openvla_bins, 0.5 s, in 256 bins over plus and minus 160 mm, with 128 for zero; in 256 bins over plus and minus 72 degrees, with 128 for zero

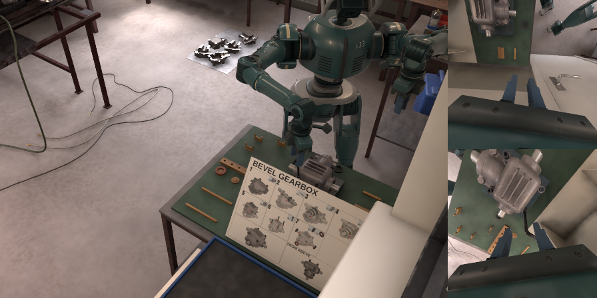R 246 29 1516, 1 72 69, 21 68 -70, 44. L 563 -132 1428, 1 73 69, 71 -49 50, 22. Base. Camera 2157, -1 -72 -69

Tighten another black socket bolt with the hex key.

136 139 128 131 111 104 68 128 128 128 128 128 128 51 128 128 128
